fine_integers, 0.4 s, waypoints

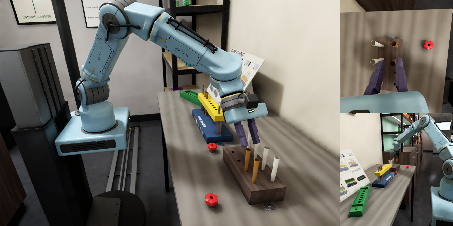R 529 -474 143, 12 -55 -82, -98 -22 0, 25. Base. Camera 295 -897 428, 10 91 -40, 99 -12 -4
52891,-47376,14279,21003,-16779,6545,2515,0,0,0

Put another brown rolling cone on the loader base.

53363,-47270,11881,21007,-16769,6557,2515,-2,16,0
